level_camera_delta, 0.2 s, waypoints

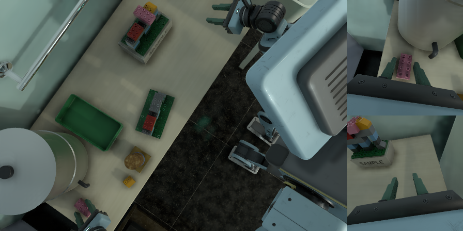R 127 934 439, -74 58 33, 40 0 92, 41. L -323 990 -234, -56 68 47, 64 0 76, 46. Base. Camera 1014, -1 100 9, 100 1 0

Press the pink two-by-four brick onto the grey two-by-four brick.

L500503501500499500500 B500500500
